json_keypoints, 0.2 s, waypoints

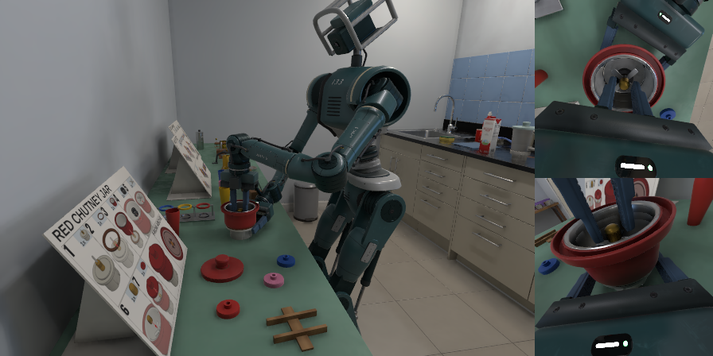R 467 158 31, 64 72 -27, 74 -67 -1, 94. L 471 162 95, 1 0 -100, -89 45 -1, 27. Base. Camera 557 1110 463, -18 -95 -27, -98 18 0
{"right": {"points": [390.1, 72.3, 63.1, 424.9, 196.4, 31.3, 509.4, 120.3, 30.0]}, "left": {"points": [470.2, 162.3, 215.4, 450.1, 172.7, 95.3, 492.3, 151.4, 95.6]}, "base": [0.0, 0.0, 0.000]}

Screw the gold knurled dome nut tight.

{"right": {"points": [390.0, 72.2, 63.1, 430.0, 191.6, 31.1, 504.1, 124.9, 30.1]}, "left": {"points": [470.7, 160.8, 215.8, 447.8, 160.9, 95.6, 495.1, 161.4, 96.0]}, "base": [0.0, 0.1, 0.000]}
